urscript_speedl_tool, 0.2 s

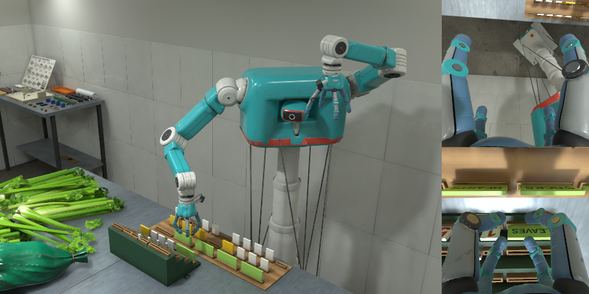R -125 964 1586, 1 100 -2, 8 -2 -100, 38, tips 0 -25 123, 25 0 123, 0 26 123, -26 0 123. L 365 442 1504, 0 100 0, -99 0 -14, 126, tips 0 73 123, 73 0 123, 0 -73 123, -73 0 123. Base. Camera 1063, 0 36 93, 100 -1 0

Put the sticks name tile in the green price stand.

speedl(in_tool([0.135, 0.084, 0.021, 0.02, 0.00, 0.00]), a=5) # right
rq_move(179) # right
set_thumb([0.000, 0.000, 0.000]) # right
set_index([0.000, 0.000, 0.000]) # right
set_middle([0.000, 0.000, 0.000]) # right
set_ring([0.000, 0.000, 0.000]) # right
speedl(in_tool([0.000, 0.000, 0.000, 0.00, 0.00, 0.00]), a=5) # left
rq_move(0) # left
set_thumb([0.000, 0.000, 0.000]) # left
set_index([0.000, 0.000, 0.000]) # left
set_middle([0.000, 0.000, 0.000]) # left
set_ring([0.000, 0.000, 0.000]) # left
set_base([0.000, 0.000, 0.00])
